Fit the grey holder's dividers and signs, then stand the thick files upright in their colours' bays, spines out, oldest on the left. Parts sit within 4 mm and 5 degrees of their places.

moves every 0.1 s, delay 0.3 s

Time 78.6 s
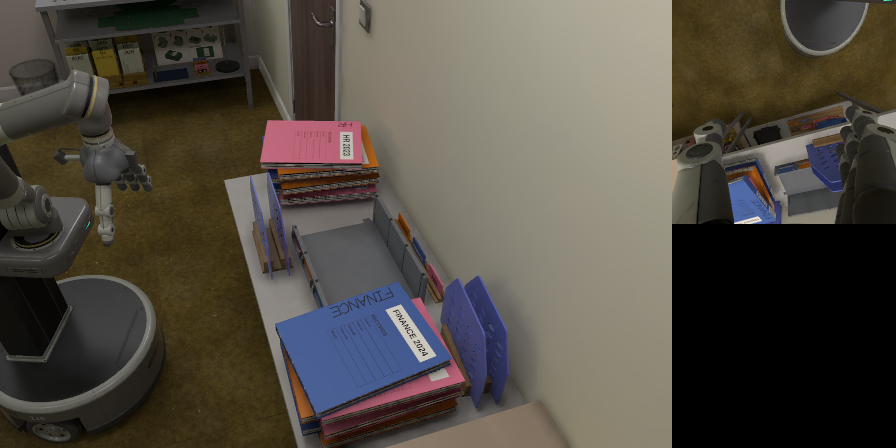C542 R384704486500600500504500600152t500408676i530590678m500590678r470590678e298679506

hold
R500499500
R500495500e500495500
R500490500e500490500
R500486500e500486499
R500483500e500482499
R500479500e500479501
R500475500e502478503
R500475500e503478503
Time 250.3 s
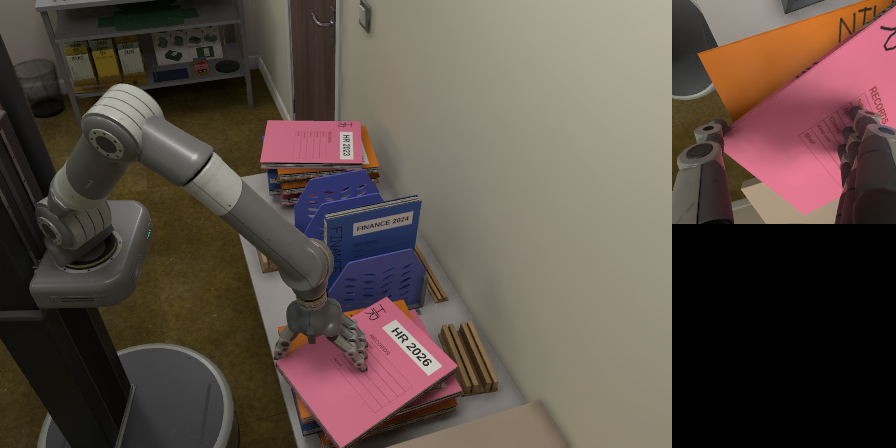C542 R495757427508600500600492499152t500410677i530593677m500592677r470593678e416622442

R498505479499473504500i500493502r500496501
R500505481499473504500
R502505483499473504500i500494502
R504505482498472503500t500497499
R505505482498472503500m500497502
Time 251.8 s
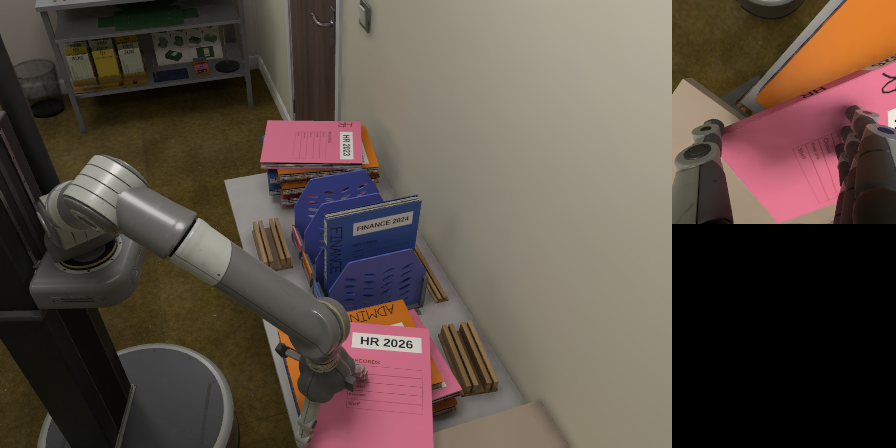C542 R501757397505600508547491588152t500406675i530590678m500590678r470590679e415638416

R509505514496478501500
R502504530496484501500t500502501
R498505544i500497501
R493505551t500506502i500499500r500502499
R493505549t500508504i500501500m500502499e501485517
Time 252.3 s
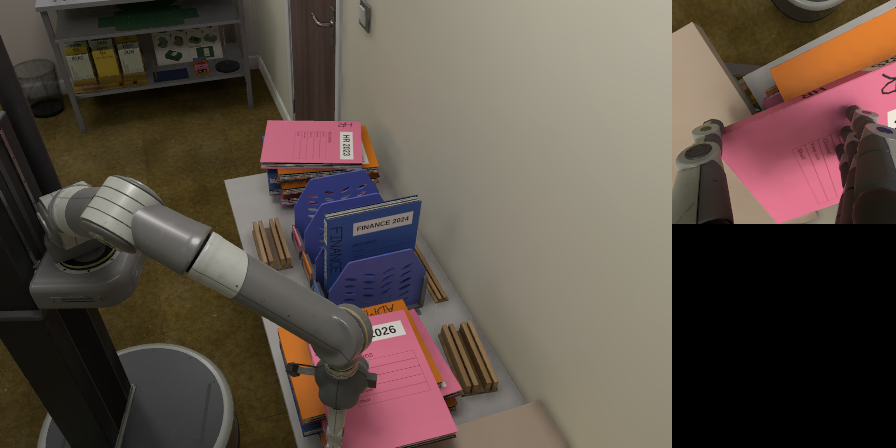C542 R507757396502600509516491598152t500405675i530589679m500590679r470589678e420645414

R493505540t500509504i500503499r500504498e502487515
R490501526496499501500t500509504i500503499m500503498r500504499
R487497516496505501500t500510505i500504499m500504498r500504499
R489497507496504501500i500505498m500505498r500501500
R496498501t500499500i500505498m500503499
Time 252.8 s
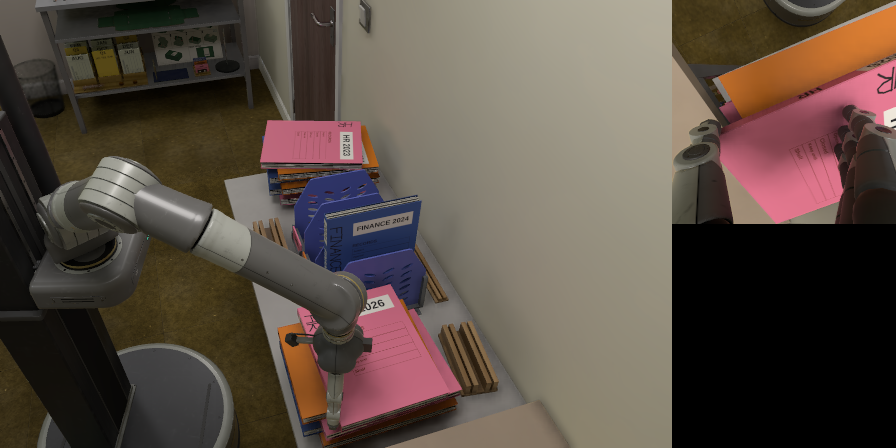C542 R505757415502600510511490599152t500403674i530586680m500587679r470589678e419639419

Rt500497498i500502499m500501500r500498500
R500500499t500496498i500501500m500499501r500499501
Ri500499500
hold
Rr500499500
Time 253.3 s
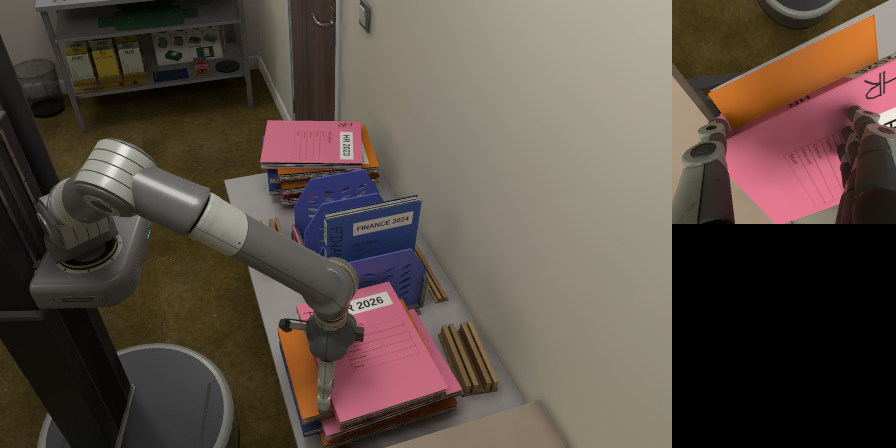C542 R501756419501600506517493598152t500410677i530591678m500592677r470591678e417634423

hold
hold
R498489501500501500500t500505500i500495500m500495500r500495500
R495477503499504499500t500509500i500490500m500491500r500491500
R494474508498509497500t500511500i500489500m500489500r500489500
R495478512497514495500t500503501i500499500m500501500r500501500
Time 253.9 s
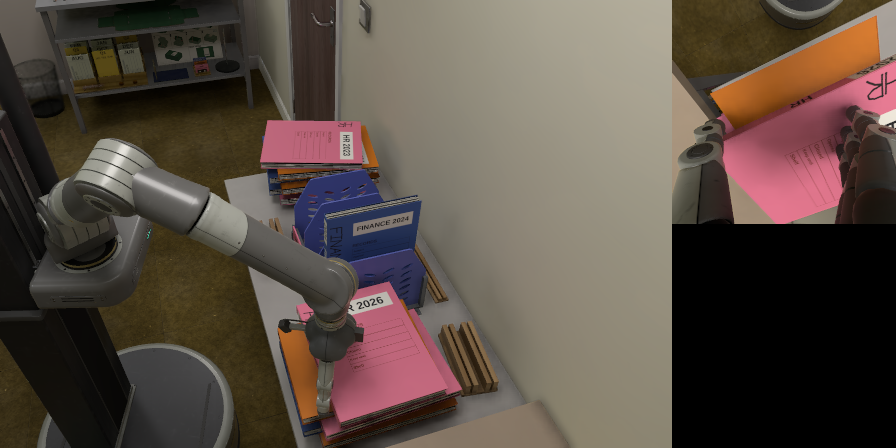C542 R501756418501600506516494598152t500407676i530590678m500590678r470590678e417634423

R497486516497517495500t500508502i500497501m500498501r500497501
R498492518497517495500t500503499i500496499m500494499r500493499
R498496519497517495500t500509498i500489499m500491499r500490499
R498498520497517495500t500507498i500490499m500491499r500491499
R499500521497517495500t500507499i500495500m500497499r500496500
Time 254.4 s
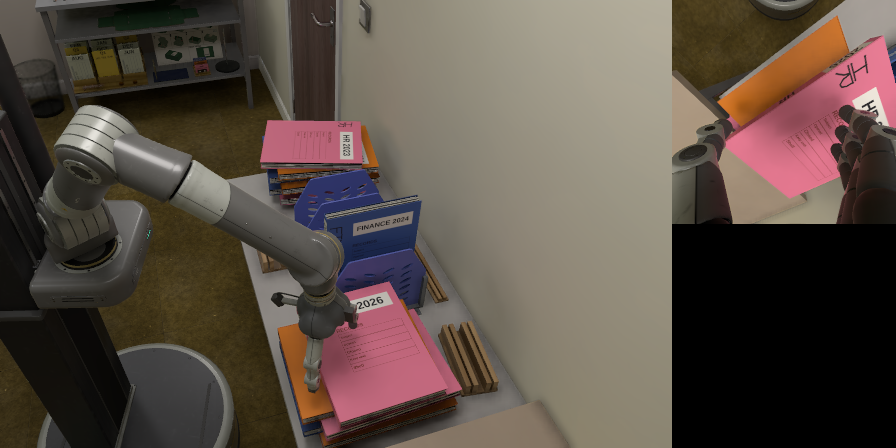C542 R499744423508600501536496593142t500417677i530581678m500583679r470582679e410623431

R500500521497517495500t500506500i500494500m500493500r500495500
R499500521498517494500t500507500i500494500m500495500r500495500
R498501522498517494500t500508500i500494500m500492500r500492500
R497501522498517494500t500508500i500494500m500495500r500495500
R498500522498516494500t500508500i500494500m500495500r500495500
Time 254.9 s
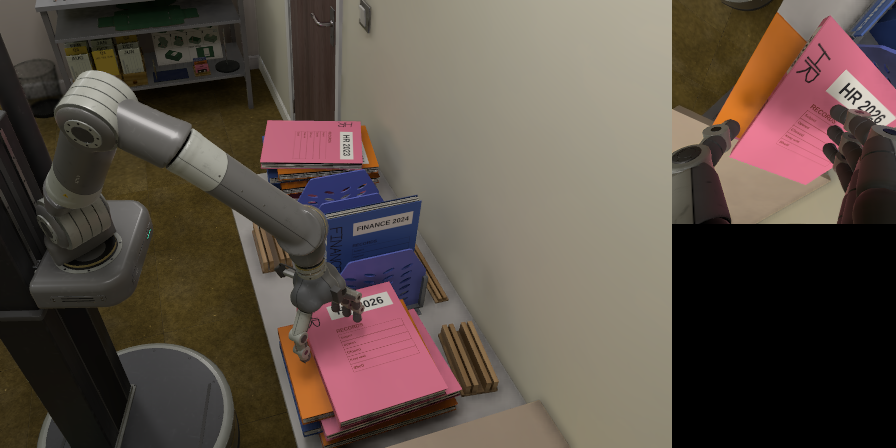C542 R499743434517598491564496577119t500428676i530568678m500570678r470570678e408616444

R497499522498516494500t500507500i500494500m500495500r500495500
R496500521498517494500t500507500i500494500m500491500r500491500
R496501521499517493500t500507500i500494501m500495500r500495500
R496500521499517493500t500507500i500494501m500495500r500495500
R495499521499517493500t500506500i500495500m500495500r500495500
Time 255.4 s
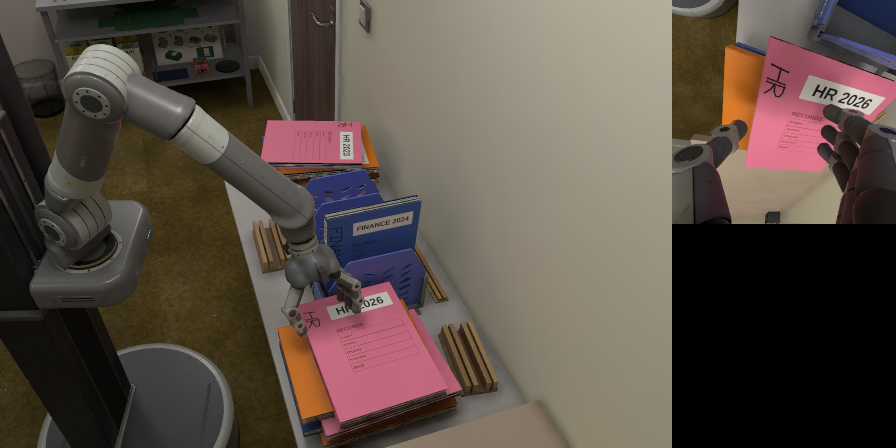C542 R497743446524595481584489552099t500439676i530559678m500561678r470561678e407612458

R494501521499516492500t500506500i500495500m500491500r500491500
R494501519499516491500t500504500i500495500m500495500r500495500
R493501519499516491500t500504500i500495500m500495500r500495500e498499515
R492502518500516491500t500505500i500495500m500495500r500495500e499500514
R492503518500515491500t500508500i500495500m500491500r500491500
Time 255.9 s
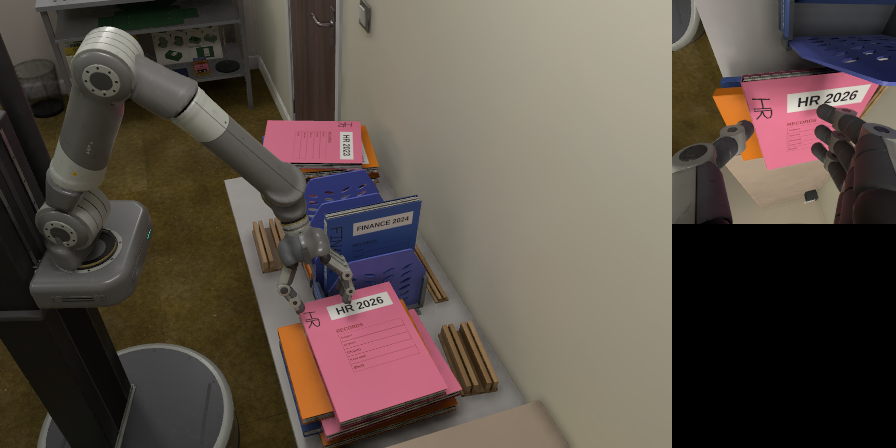C542 R495744457529591470595477523081t500447676i530551678m500552678r470551678e406610471

R491503518500515490500t500505500i500495500m500495500r500495500
R491503517500515489500t500505500i500495500m500495500r500495500
R490504516500514489500t500505500i500495500m500495500r500495500
R490505516500514488500t500505500i500495500m500495500r500495500
R490505515500514488500t500505500i500495500m500495500r500496500
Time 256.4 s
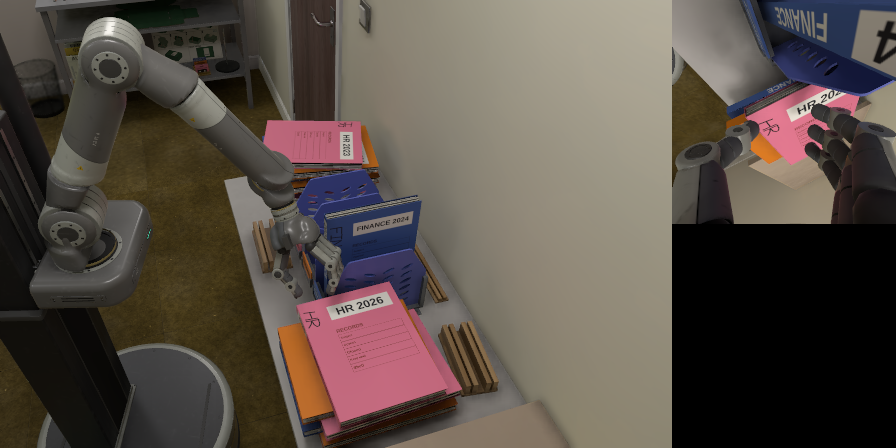C542 R490745468535585461592460495064t500455676i530543678m500542678r470542678e405610480

R490505514500513488500t500505499m500497500
R489507513500513487500t500503500
R489508512500513486500t500506498i500497499m500497499r500497499
R491509510500512486500t500501500i500499500m500499500r500499500
R492510507500511486500t500499500
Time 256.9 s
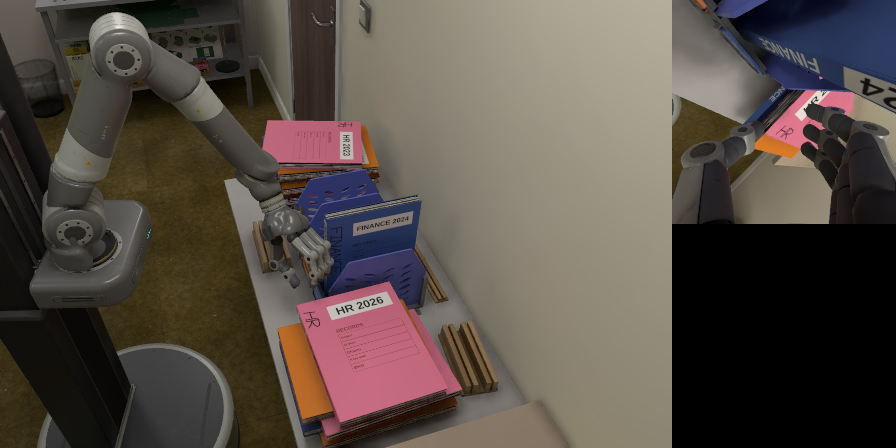C542 R485747476541576451576441472052t500461676i530536678m500536678r470536678e406612490

R494513503500511486500i500501500m500501500
R498515500500511487500
R502515496500508490500
R504513492500505494500
R503508494500503497500
